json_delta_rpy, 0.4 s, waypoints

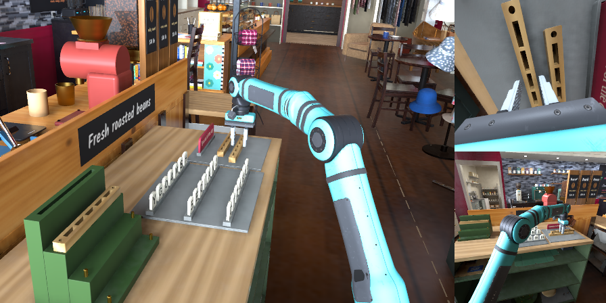R 832 -440 42, 0 0 -100, 92 39 0, 36. Base. Camera -20 912 624, 52 -77 -36, -82 -57 5

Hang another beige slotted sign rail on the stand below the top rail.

{"arm": {"position": {"x": 0.7, "y": 0.0, "z": -14.1}}}
